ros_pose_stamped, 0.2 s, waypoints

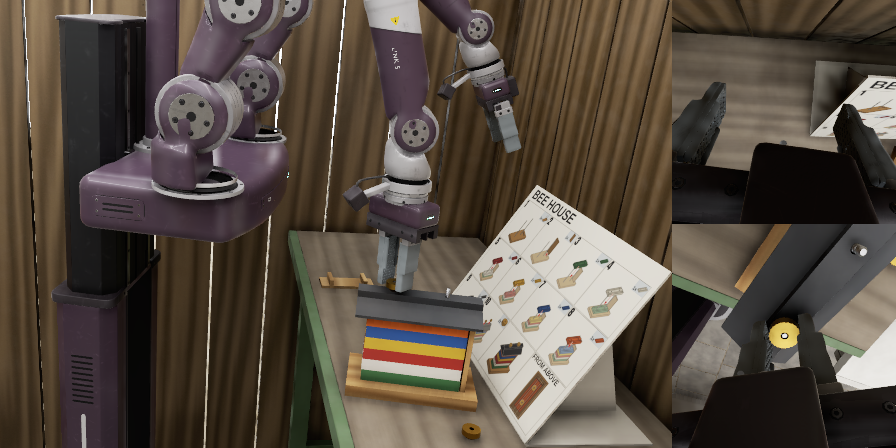R 357 -173 176, 1 0 -100, 76 -65 1, 25. L 551 239 328, 42 4 -91, 11 -99 0, 94. Base. Camera 321 -1108 555, -6 95 -31, 99 9 9
right_pose: {position: {x: 0.3571, y: -0.1732, z: 0.1760}, orientation: {x: 0.909, y: 0.417, z: 0.003, w: 0.002}}
right_gripper: {position: 0.0249}
left_pose: {position: {x: 0.5513, y: 0.2390, z: 0.3285}, orientation: {x: -0.975, y: -0.055, z: -0.215, w: 0.011}}
left_gripper: {position: 0.0936}
base: {forward: 0.0000, left: 0.0000, turn_left: 0.000}

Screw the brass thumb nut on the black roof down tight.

right_pose: {position: {x: 0.3572, y: -0.1732, z: 0.1753}, orientation: {x: 0.982, y: 0.188, z: 0.003, w: -0.001}}
right_gripper: {position: 0.0000}
left_pose: {position: {x: 0.5514, y: 0.2389, z: 0.3285}, orientation: {x: -0.975, y: -0.055, z: -0.215, w: 0.011}}
left_gripper: {position: 0.0940}
base: {forward: -0.0001, left: -0.0001, turn_left: 0.000}
